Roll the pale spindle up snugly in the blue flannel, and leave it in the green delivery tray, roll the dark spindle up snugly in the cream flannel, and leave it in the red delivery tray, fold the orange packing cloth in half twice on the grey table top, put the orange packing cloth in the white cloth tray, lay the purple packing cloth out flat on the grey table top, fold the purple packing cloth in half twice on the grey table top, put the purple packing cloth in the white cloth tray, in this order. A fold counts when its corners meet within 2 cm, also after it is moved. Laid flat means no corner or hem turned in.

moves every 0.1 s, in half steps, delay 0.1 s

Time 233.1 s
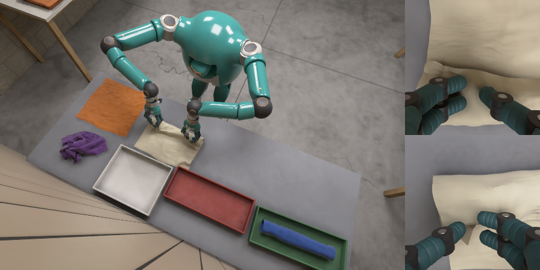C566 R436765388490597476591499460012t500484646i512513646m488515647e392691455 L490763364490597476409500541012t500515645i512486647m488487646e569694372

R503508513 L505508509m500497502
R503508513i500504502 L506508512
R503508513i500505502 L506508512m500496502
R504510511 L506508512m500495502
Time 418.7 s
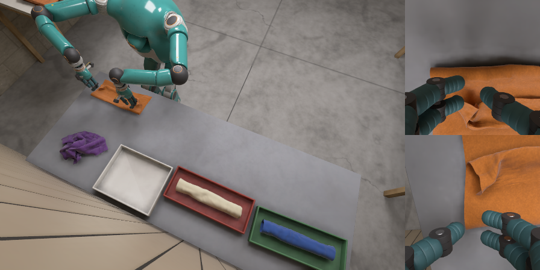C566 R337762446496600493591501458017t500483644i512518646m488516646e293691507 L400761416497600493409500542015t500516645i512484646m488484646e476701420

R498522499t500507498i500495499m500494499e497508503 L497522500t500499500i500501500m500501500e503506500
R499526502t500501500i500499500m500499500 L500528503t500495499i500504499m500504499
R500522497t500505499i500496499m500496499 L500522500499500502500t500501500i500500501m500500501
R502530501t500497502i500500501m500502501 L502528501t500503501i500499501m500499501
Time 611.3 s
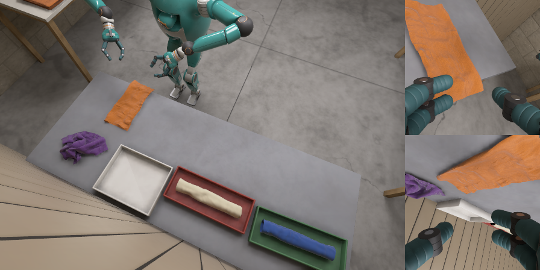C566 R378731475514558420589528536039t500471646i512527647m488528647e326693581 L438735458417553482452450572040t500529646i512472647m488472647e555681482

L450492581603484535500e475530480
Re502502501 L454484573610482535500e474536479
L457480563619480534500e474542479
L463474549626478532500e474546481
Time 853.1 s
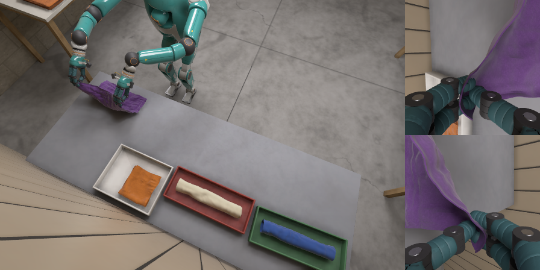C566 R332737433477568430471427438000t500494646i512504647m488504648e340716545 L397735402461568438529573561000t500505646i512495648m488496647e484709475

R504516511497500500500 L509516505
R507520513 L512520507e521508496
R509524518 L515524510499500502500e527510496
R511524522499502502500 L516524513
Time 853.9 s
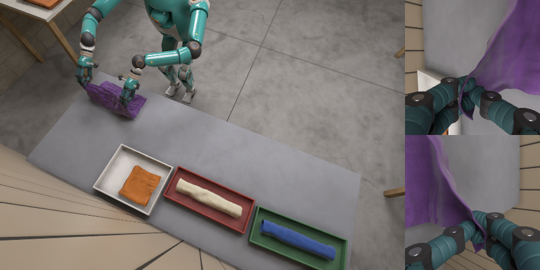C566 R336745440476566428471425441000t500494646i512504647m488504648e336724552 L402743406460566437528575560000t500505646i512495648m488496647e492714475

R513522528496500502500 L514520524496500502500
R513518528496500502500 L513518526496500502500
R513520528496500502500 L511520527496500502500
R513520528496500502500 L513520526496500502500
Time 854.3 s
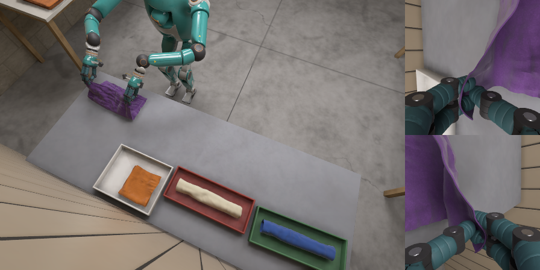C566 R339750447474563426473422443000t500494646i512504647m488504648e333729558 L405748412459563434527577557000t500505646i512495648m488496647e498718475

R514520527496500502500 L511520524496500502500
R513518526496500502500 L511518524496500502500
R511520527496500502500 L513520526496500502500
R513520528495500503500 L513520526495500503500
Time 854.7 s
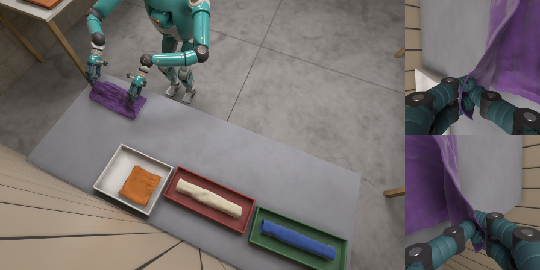C566 R342753452474560425474420446000t500494646i512504647m488504648e331733564 L407751417458561432526579555000t500505646i512495648m488496647e503722476

R513518528495500503500 L513520526495500503500
R514520527494500501500 L511518524495500503500
R511518524494500501500 L510516523496500502500
R509514520496500502500e495510519 L509514520496500502500e516508505
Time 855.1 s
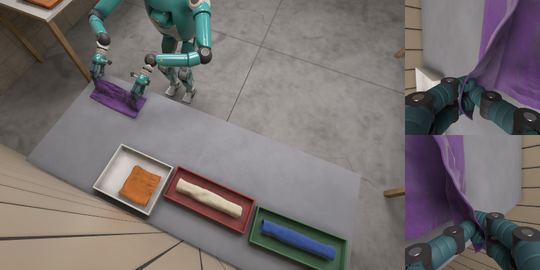C566 R345758458473557422475418449000t500494646i512504647m488504648e330738570 L409756422457557430524582552000t500505646i512495648m488496647e508726478

R507510516 L507512516
R504508511499500502500 L507510511499500502500
R503504505
R502502501
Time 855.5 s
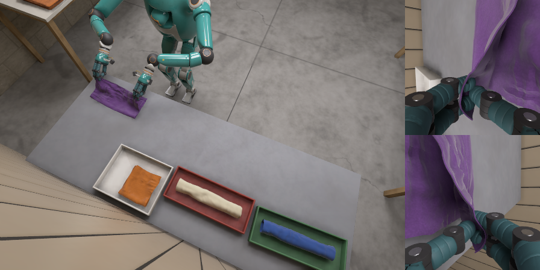C566 R347760462472554421476416451000t500494646i512504647m488504648e329740573 L411758426456555429523583550000t500505646i512495648m488496647e510728479

hold
hold
R502502501 L500502503
R502504504 L503504505
R505508507499500502500 L507506508498500499500
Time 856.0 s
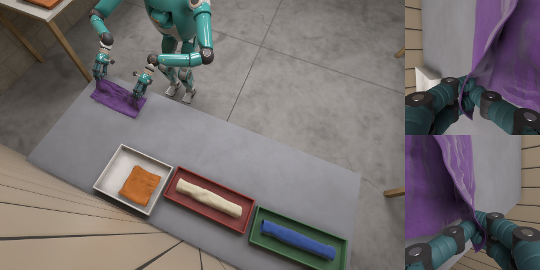C566 R347760462472554421476416451000t500494646i512504647m488504648e329740573 L411758426456555429523584550000t500505646i512495648m488496647e511728479

R509508508 L510508510
R512510507 L511512512
R511512509 L511512512499500502500
R508514509499500502500 L510512510
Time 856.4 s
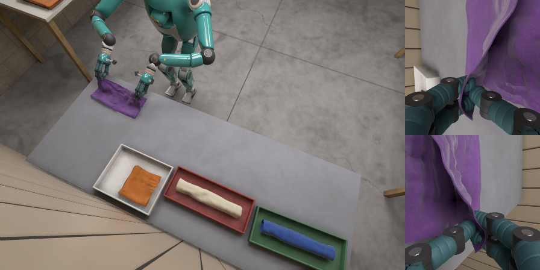C566 R349762464472554421477416451000t500494646i512504647m488504648e330742574 L413760429456554428524584549000t500505646i512495648m488496647e512730480

R508516509 L508516509
R508516506 L507516508497500500500
R508516506498500499500 L507516508
R506518505 L507516508
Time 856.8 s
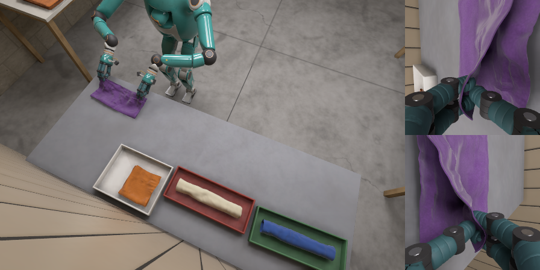C566 R350766465472553420477415452000t500494646i512504647m488504648e331744576 L415764431456553427523585548000t500505646i512495648m488496647e515732481

R505518507 L505516507
R503518505 L503518505
R502518504 L502520504
R503518503 L503518503
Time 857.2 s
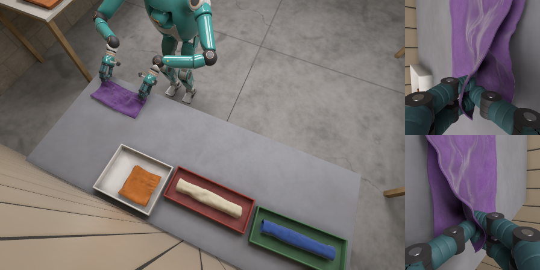C566 R352770467472553420477415452000t500494646i512504647m488504648e332747577 L416767432456553427523585548000t500505646i512495648m488496647e516734482

R502516501 L502514501
R502510501 L502512501e500500500
R500508500 L502510501
R500504500 L500504500
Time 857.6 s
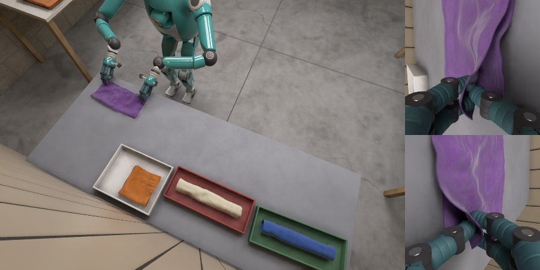C566 R352772467472553420477415452000t500494646i512504647m488504648e332748578 L416770432456553427523585548000t500505646i512495648m488496647e516736483

hold
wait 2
L500498500
R500498500 Lt500488494
R498496499t500509495i500494497m500492496 L498496499t500492496i500508496m500507497
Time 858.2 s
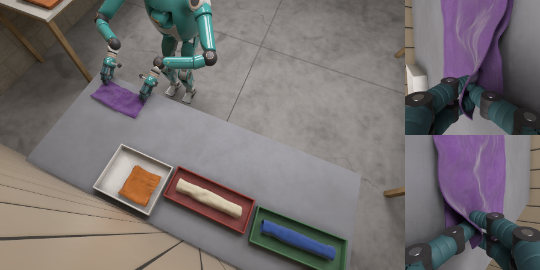C566 R352773467472553420477415452000t500494646i512504647m488504648e333749578 L416771432456553427523585548000t500505646i512495648m488496647e516735483

R500496497499500502500t500503497i500498498m500497497 L500496497t500497498i500503498m500502499
R498496496t500492499i500508499m500508498e497492495 L498494496t500508499i500493498m500492499
R500496497t500498500i500503500m500503499 L498494496t500502499i500498498m500497499
R497494497t500490500i500511500m500511500 L498494496t500511500i500490499m500488499
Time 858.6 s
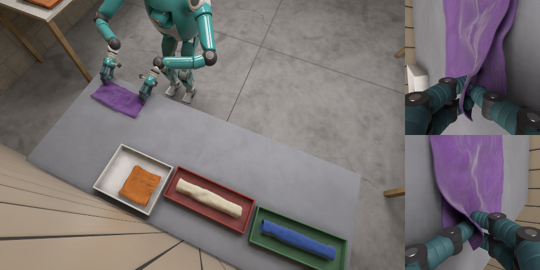C566 R352772466471552420478415453000t500491645i512507646m488507646e332748578 L416770432456553427523585548000t500509645i512493647m488493647e516735483

R498496499t500496500i500505500m500505500 L500496497t500504500i500495500m500495500
R500494497t500492500i500508500m500508500 L500494497t500508500i500492500m500492500
R500496497t500497500i500503500m500503500 L498494499t500504500
R498498499t500496500i500504500m500504500 L498496499t500504500i500496500m500496500
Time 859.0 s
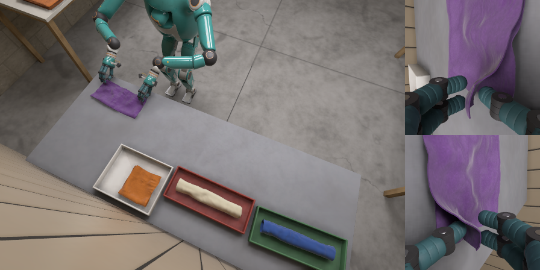C566 R351771466472552420478415453014t500484646i512515646m488515646e332747577 L416768431456553427523585548014t500516645i512485646m488485646e515734482

R498498499
hold
hold
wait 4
R500500503 L502500501
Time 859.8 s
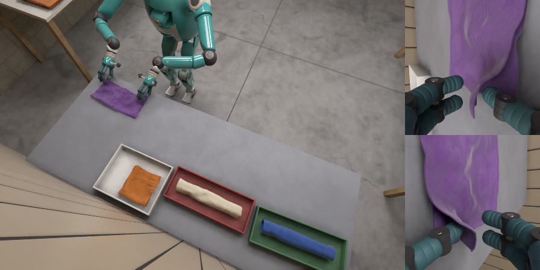C566 R351770466471552420478415453019t500481646i512518646m488518646e332747577 L416768431456553427523585548019t500519645i512483646m488482646e515734482

R503500505503500500500m500501500 L502500504t500501500i500499500m500499500
R504500508 L504500508502498501500
R505498509503500500500t500499500i500501500 L505498509503500500500
R507498513504500498500 L506498512
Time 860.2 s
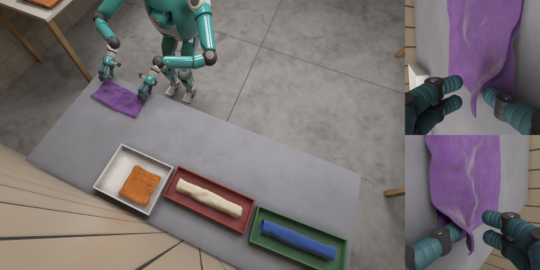C566 R352770467472553420478415452020t500481646i512518646m488518646e332747577 L416768432456553427522585548020t500519645i512482646m488482646e516734482

R507496516504500498500 L507498513504500498500
R507498516505500497500 L507498516
R507496513505500497500 L507496513505500497500
R507494513508500496500 L507496513508500496500
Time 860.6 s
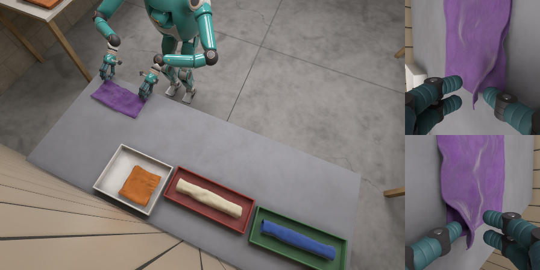C566 R353770470472556422476417449021t500480646i512519647m488519646e331746578 L417768435457555429523583550021t500520645i512482646m488482646e517734483

R507494513509500495500 L507492513509500495500
R506494512509500495500 L506494512509500495500
R504494511508500496500 L504494511508500496500
R504494508 L504494508
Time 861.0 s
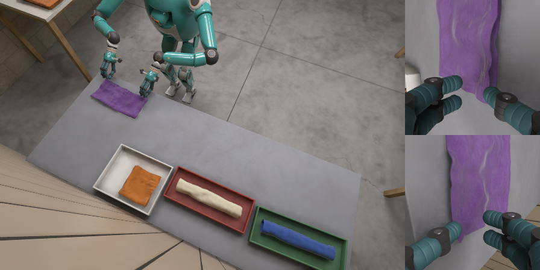C566 R355769473474562426473421444021t500480646i512519647m488519646e330745578 L419767438459561433526579555021t500520645i512482646m488482646e518732482

R503496505504500498500 L503496505504500498500
hold
hold
hold
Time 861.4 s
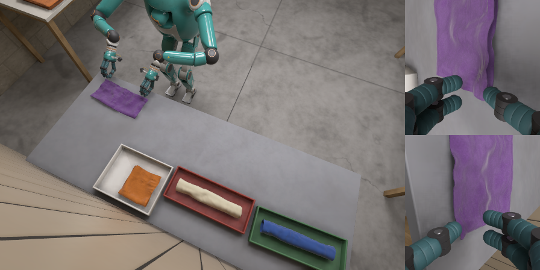C566 R355768474475564428472424442021t500480646i512519647m488519646e330744577 L420766439459564435527577558021t500520645i512482646m488482646e518730481

R500496497502498501500 L497496497501498498500
R498492493503496500500t500501500i500499500 L494492495501496498500
R496488486507496498500m500499500 L488488490504494498500t500496499i500502500m500502500
R494484482508494499500i500500501m500500501 L484484487505494497500t500499500i500501500m500501500e472482487
R494478479510492498500t500504498i500498499m500497499 L481478485507492495500t500497499i500502499m500502499
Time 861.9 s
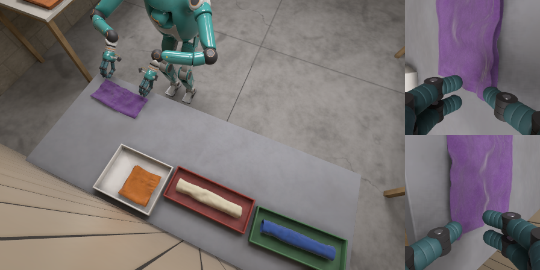C566 R355767473477566429473425439020t500481646i512518646m488519646e329742575 L418765438462565435526576560020t500519645i512482646m488482646e515730480

R493476477510490498500t500502500i500498500m500498500 L480478484508492493500t500500501i500501500m500501500
R493478477510490498500t500503499i500497499m500497499 L480478484507492495500t500498500i500501500m500502500
R492482481510492498500t500500501i500499500m500499500 L484482485505492497500t500500501i500501501m500501501
R496486486507494498500t500502500i500498500m500498500 L489486488505494497500t500497499i500501500m500501500
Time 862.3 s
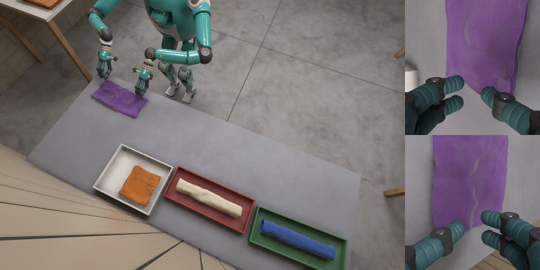C566 R353762468482572432476430432016t500483645i512517646m488516646e329736570 L414760435468570436526572565017t500517645i512483646m488484646e507726478

R498490490t500499500i500500501m500500501 L491490492503496497500t500501500
R499494494502498501500t500499500 Lt500501500
Rm500501500 L498498499
R500500500
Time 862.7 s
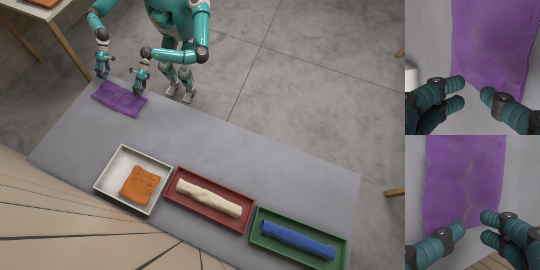C566 R353760466485574434478433429015t500483645i512516647m488516647e329734568 L412758433471572437525569568015t500517645i512484646m488485646e503724477

hold
Ri500500499
R501500496503496500500 L493500502500498500500
R503500490503492500500i500499499e498486493 L482500503501494498500i500499500
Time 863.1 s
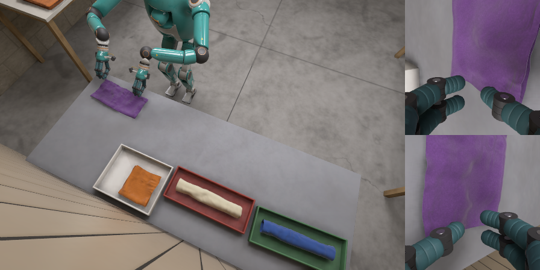C566 R353760466485574435478433429016t500483645i512516647m488516647e329734568 L412758433471572436525570567015t500517645i512484646m488485646e503724477

R504500485504486501500t500501500i500499500m500499500 L471500505503490500500t500497499i500502500m500502500
R505502484507482503500t500499500i500501500m500499500 L464502507503488500500t500499500i500501500m500501500
R508502478509478502500t500503499i500498499m500497499 L458504507501484498500t500497499m500502500
R507502475510474503500t500502500i500498500m500498500 L454502506501482498500t500499501i500501501m500501501
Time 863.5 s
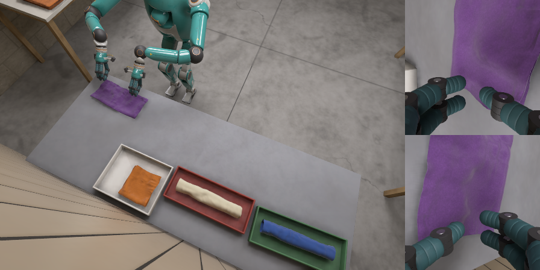C566 R354760462491577437487436424015t500483645i512516646m488516647e329731566 L406758434477573436520568570013t500516645i512485646m488486646e495725477

R504504475510474503500t500503500i500498500m500498500 L455502505503482500500t500498500i500501500m500502500
R503504477510474503500t500501501i500499501 L456502503503482500500t500500501i500501500m500501500
R500504477512474502500t500502500i500499500m500498500 L460504501501482498500i500501500
R499506479512472502500t500501500i500499500m500499500 L462506500501482498500i500499500
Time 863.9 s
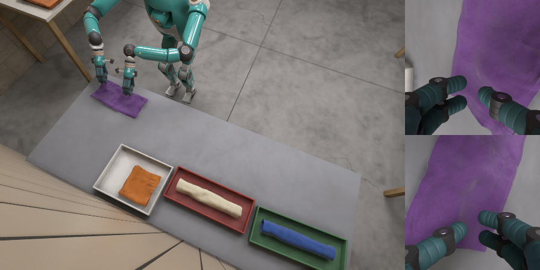C566 R355761458500581441502441419011t500486645i512514646m488514646e330727561 L398759435485574435511567574011t500514645i512486646m488487647e480725480

R496508479510472503500t500503499i500498499m500498499 L466508498503482500500t500496498i500502499m500503499
R495510481510474503500t500499500i500501500m500501500 L468510495504482498500t500499500i500499500m500500501
R494518482513474503500t500502499i500498499m500498499 L472516493504480498500t500497499i500502500m500502500
R491526482514476501500t500500501i500499501m500499501 L472522493504482498500t500500501
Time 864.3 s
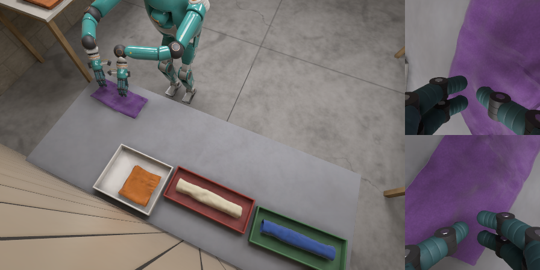C566 R354763453511586451521450416008t500487645i512513646m488512646e334724555 L390761434496576435501565576009t500513645i512486646m488488647e467723484

R493526484512478502500t500502500i500499500m500499500 L478526492505484497500t500498500i500501500m500502499
R494526488510480503500t500500501i500499501m500499501 L481526492504486498500t500495498i500503499m500505498
R495520491509486502500t500502499i500498499m500498499 L487522494503490500500t500499500i500501500m500501500
R498514493506490502500t500499500i500499500m500499500 L491514495503492500500t500501501m500499501
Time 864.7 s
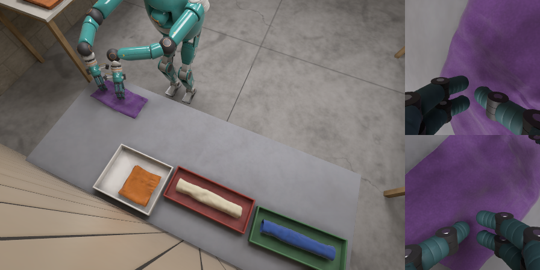C566 R353769450516591461535458416006t500488645i512512646m488511647e340722548 L385767432505578438493562578003t500510644i512488646m488491646e454721491

R498508496 L497506497t500503501i500500501
Rt500499501
hold
hold
hold
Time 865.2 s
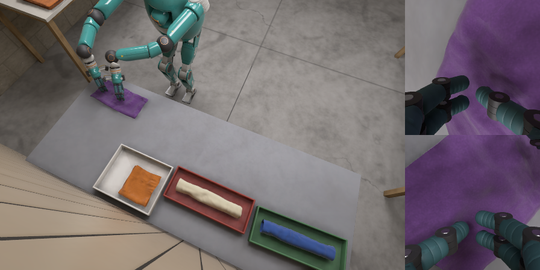C566 R352771450517591463538459417006t500488646i512511646m488511646e342721545 L385768432507579439491561579006t500512645i512489647m488489647e451721493

hold
L500502500
R500502500
R500504500 L500504500
R500506500 L500506500
R500506500 L500508500
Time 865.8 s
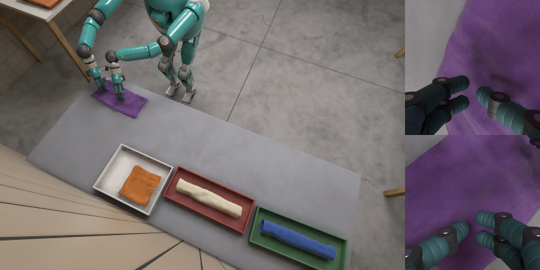C566 R352771450517591463538459417006t500488646i512511646m488511646e342722545 L385768432507579439491561579006t500512645i512489647m488489647e451721493

R500506500 L500508500
R500506500 L500506500
R500506500 L500506500
R500506500 L500506500
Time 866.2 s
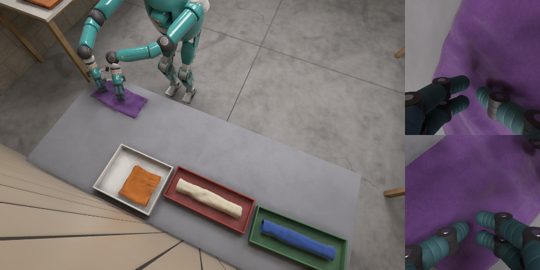C566 R352772450517591463538459417006t500488646i512511646m488511646e342722545 L385770432507579439491561579006t500512645i512489647m488489647e451722493

R500506500 L500506500
R500504500 L500504500
R500504500 L500504500
hold
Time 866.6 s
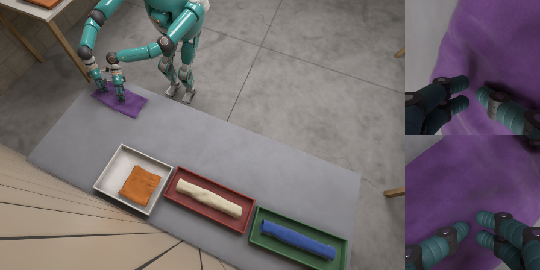C566 R352773450517591463538459417006t500488646i512511646m488511646e342723545 L385771432507579439491561579006t500512645i512489647m488489647e451722494

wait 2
Rt500499500
L498502499
hold
R501502498 L500504500
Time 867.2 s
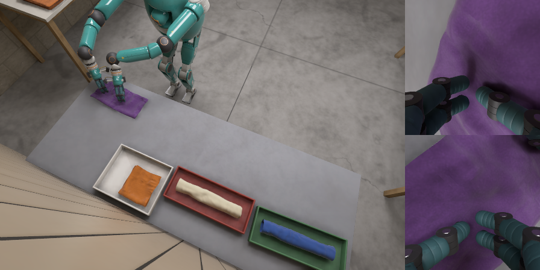C566 R352774450517591463538459417005t500489645i512511646m488511646e343723545 L385772432507579439491561579006t500512645i512489647m488489647e450722494

R501504498 L500504500
R500504500 L500504500
Rt500498501 L500504500t500501501
R500504500 L500506500
Rt500497501 Lt500503502
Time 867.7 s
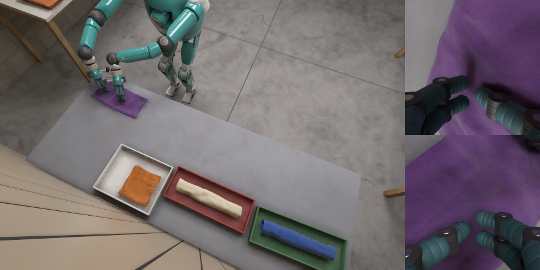C566 R352774450517591463538459417004t500489645i512511646m488511646e343723545 L385772432507579439491561579004t500510644i512489647m488489647e450722494

hold
hold
R502504501501502498500t500496502 L499504494500504500500t500505502
R503504503501506498500 L501504493500506500500t500506502
R506504505500512500500t500495502 L499504492500510500500
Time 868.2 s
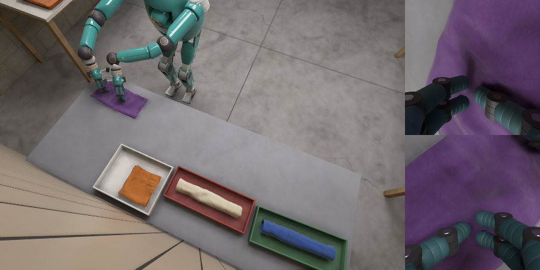C566 R352774450517591463538459417004t500489645i512511646m488511646e343723545 L384772432507579439491561579003t500509645i512489647m488489647e451723494

R509504508500516500500t500495502 L499504489500514497500t500506503
R511504509500518500500 L499506486500520497500e521500484
R511504509501520498500t500495502 L500506484500522500500t500506502e525500479
R512504510503522500500t500495502 L498506483500522500500t500507502
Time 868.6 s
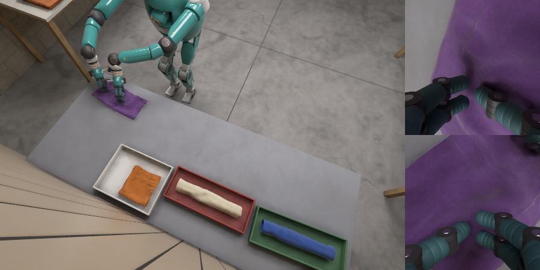C566 R354774451513591461528459413005t500489645i512511646m488511646e341724548 L384772430500579438500562579004t500510645i512489647m488489647e453723492

R514504508503524500500 L497506485500522500500
R514506508500524500500t500495502 L497508485501522498500
R513506506500522500500 L495508483501522498500
R513506506501522498500 L495508483502522501500
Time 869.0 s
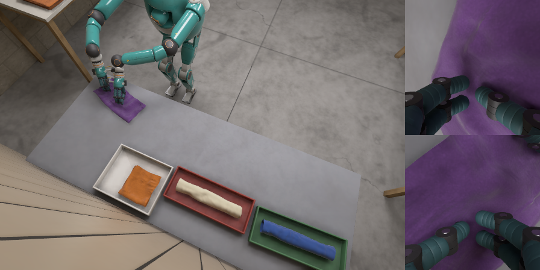C566 R357774453506591460514459410005t500488645i512511646m488511646e340726549 L383772427490578439513562577005t500511645i512489647m488489647e458723489

R516506505501522498500t500495502 L495508483502522501500t500507502
R517506504502522501500 L495508483500522500500
R517506504502522501500e505498494 L495508483500522500500
R517506504501524498500 L495510483501522498500
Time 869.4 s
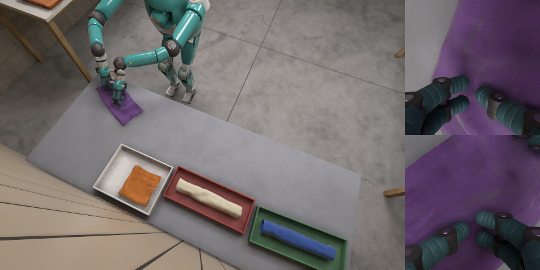C566 R360774454500591459499459409005t500488645i512511646m488511646e341727549 L381772424480579441525562574006t500512645i512489647m488489647e462723487

R517506504501524498500 L496510486501522498500
R519506502500522500500 L496508486500522500500t500506503
R519506502500522500500t500494502 L496510486500522500500
R519506502501520498500 L496510489500520500500t500506503
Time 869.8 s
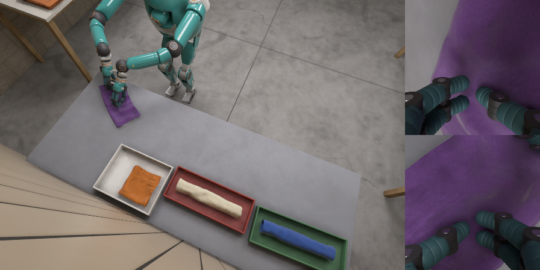C566 R363774455493591460484459410005t500488645i512511646m488511646e342727547 L380771422471579445537562569006t500512645i512489647m488489647e464723485

R517506501503518500500 L498510490500518500500
R513506500502514501500 L496510492501514498500t500507503
R510506500500510500500 L498510493503508500500
hold
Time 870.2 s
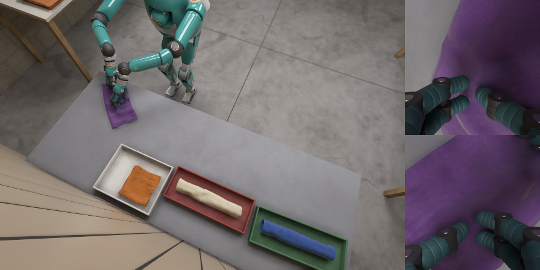C566 R366773455488591461473460413005t500488645i512511646m488511646e345727545 L379771420464579449546562564005t500511645i512489647m488489647e465723485

L501510498500502500500
Lt500508502
hold
hold
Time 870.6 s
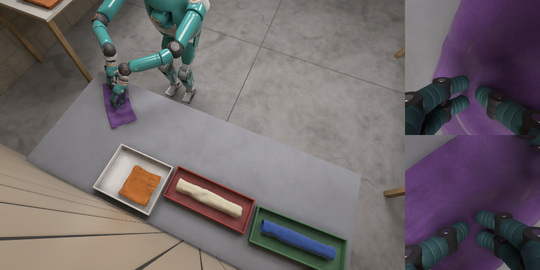C566 R367773455487591461471459413005t500488645i512511646m488511646e345728545 L378771420463578450547562563005t500512645i512489647m488489647e466723485

R504506501501504498500 L500510497501502498500
R509506502501506498500t500494502 L500510497501506498500t500508503
R514506501502510501500 L498508496501512498500
R517504501502516501500 L497508495500516500500
R520504501500520500500 L497508495500518500500
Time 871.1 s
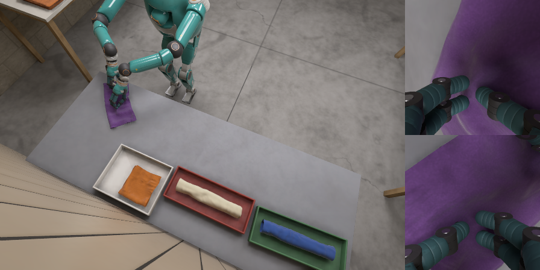C566 R368773455486591462467460415005t500488645i512511646m488511646e346728544 L378771420461579452550562561006t500512645i512489647m488489647e466723484

R523506503500522500500 L498510496503520500500
R525506504502522501500 L498510496503522500500
R526506503503522500500 L497510497501522498500
R524506502501522498500 L497510497500522500500
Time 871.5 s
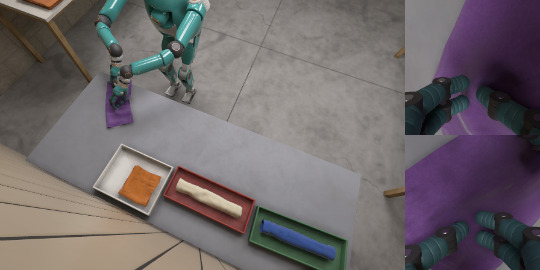C566 R373773456480591465455459421006t500487646i512511646m488511646e351729542 L377771420454579459558561553006t500513646i512489647m488489647e466723484

R526506503500522500500 L497510500500522500500
R526504503500522500500 L497510503501522498500
R529504503500522500500 L497510503501522498500
R527504501502524501500 L496510505502524501500
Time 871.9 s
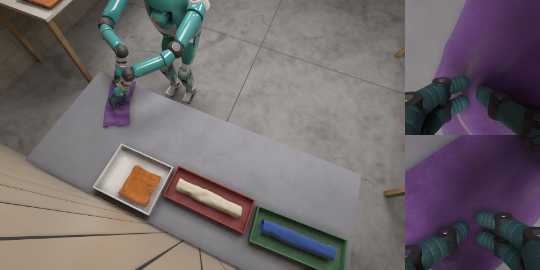C566 R377773457475591468444459428006t500488645i512511646m488511646e356729539 L377771420449579465565562544006t500513646i512489647m488489647e466722484

R527504501503524500500 L498510506502524501500
R526506500501522498500 L499510504501522498500t500506502
R524504499500522500500 L497510503501522498500
R525504497500522500500t500494502 L497510503500522500500
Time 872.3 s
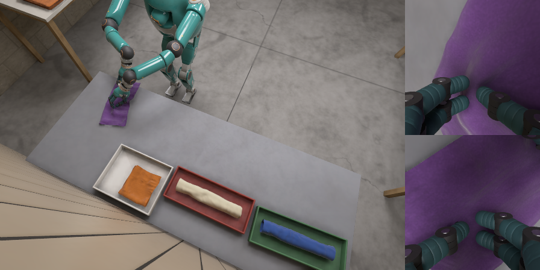C566 R383774457470592473432460439005t500488645i512511646m488511646e363729535 L376771421444579475572561532006t500513646i512489647m488489647e465721484

R527504496500522500500 L496508502500522500500
R524504496501520498500 L497508500501520498500
R521504496501518498500 L497508503501518498500
R515504497500514500500 L499508504t500505502
